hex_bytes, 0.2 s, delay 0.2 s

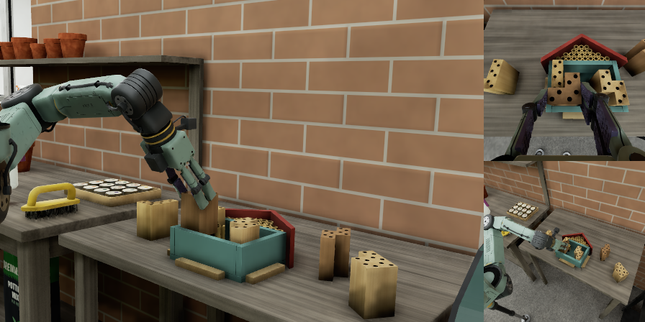R -93 216 1031, 38 82 44, 76 0 -65, 54. Base. Camera 360, 0 14 99, 100 -3 0

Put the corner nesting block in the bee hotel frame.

77C7F68B88008008009DC800800800
